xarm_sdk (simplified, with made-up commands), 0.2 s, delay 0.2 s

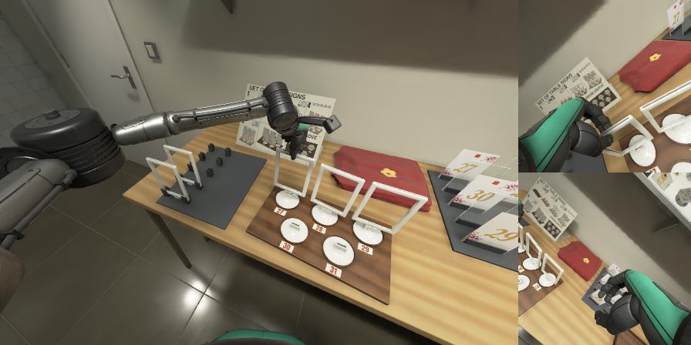R 239 -471 454, 1 0 -100, 98 -21 1, 22, tips 15 28 124, 24 65 125, 6 65 125, -10 40 66, -21 39 59. L 545 -66 231, 6 -2 -100, -91 41 -6, 4, tips 15 -36 124, 23 -55 126, 6 -55 125, -10 -43 56, -22 -42 51. Base. Head 4 41. Camera 98 6 565, 73 6 -68, 8 -100 0
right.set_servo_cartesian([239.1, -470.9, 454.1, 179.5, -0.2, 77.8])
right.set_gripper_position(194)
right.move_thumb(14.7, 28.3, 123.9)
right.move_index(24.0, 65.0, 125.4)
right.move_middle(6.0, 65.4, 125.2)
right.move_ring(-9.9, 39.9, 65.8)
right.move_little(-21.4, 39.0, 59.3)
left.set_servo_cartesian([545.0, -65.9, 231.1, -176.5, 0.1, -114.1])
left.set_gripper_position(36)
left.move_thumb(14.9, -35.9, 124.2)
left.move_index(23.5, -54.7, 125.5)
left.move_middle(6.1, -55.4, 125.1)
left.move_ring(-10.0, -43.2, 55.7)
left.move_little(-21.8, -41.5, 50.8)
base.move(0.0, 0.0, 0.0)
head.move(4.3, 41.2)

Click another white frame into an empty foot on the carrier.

right.set_servo_cartesian([238.9, -471.2, 454.3, 179.5, -0.2, 77.8])
right.set_gripper_position(196)
right.move_thumb(14.7, 28.1, 124.0)
right.move_index(24.2, 65.0, 125.6)
right.move_middle(6.0, 65.6, 125.2)
right.move_little(-20.8, 38.9, 58.8)
left.set_servo_cartesian([544.9, -66.4, 225.5, -176.4, 0.1, -114.1])
left.set_gripper_position(0)
left.move_thumb(17.4, -58.2, 114.7)
left.move_index(21.0, -43.1, 120.7)
left.move_middle(5.3, -45.0, 119.6)
left.move_ring(-10.3, -42.7, 55.9)
left.move_little(-21.4, -41.5, 50.8)
base.move(-0.1, -0.1, 0.0)
